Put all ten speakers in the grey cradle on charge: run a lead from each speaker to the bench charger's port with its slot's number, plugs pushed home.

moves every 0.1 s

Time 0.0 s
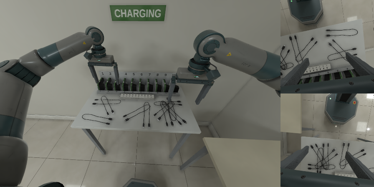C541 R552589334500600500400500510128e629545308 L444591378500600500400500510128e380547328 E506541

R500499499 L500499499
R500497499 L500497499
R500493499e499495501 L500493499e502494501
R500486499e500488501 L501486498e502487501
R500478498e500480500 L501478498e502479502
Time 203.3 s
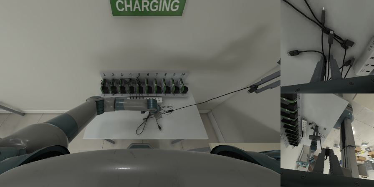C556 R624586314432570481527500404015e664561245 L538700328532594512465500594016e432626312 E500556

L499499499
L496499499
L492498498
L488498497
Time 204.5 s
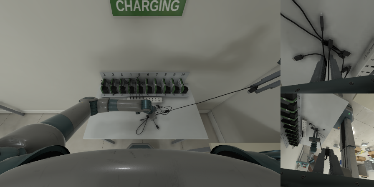C556 R624586314432570481527500404015e664561245 L529699326533594512465500594016e422626310 E500556

L499499499500500500484
L499499499
hold
hold
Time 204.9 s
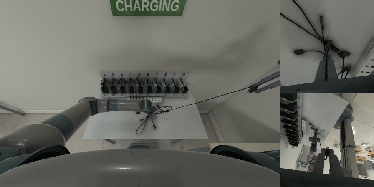C556 R624586314432570481527500404015e664561245 L529699326533594512465500594003e422626310 E500556

hold
hold
hold
hold
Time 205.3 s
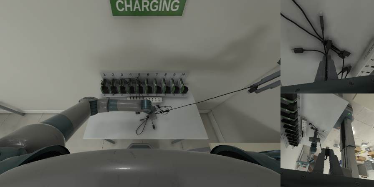C556 R624586314432570481527500404015e664561245 L529699326533594512465500594003e422626310 E500556

hold
hold
hold
R500497498 L498499499
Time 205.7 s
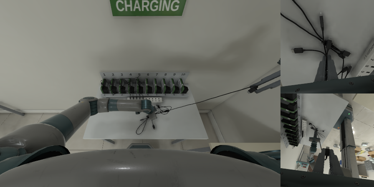C556 R624586314432570481527500404015e664561245 L529699326533594512465500594003e422626310 E500556

R501495498 L496498499
R502493498 L494498499
R502492498 L494497499
R502492498 L494497499
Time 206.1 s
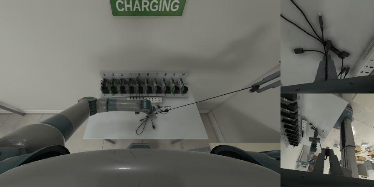C556 R625585314432571481527500404015e664560245 L527699326533594512465500594003e421625310 E500556

R502492498 L493497498
R503492499 L493498498
R503492499 L493499498
R503491498 L492499499
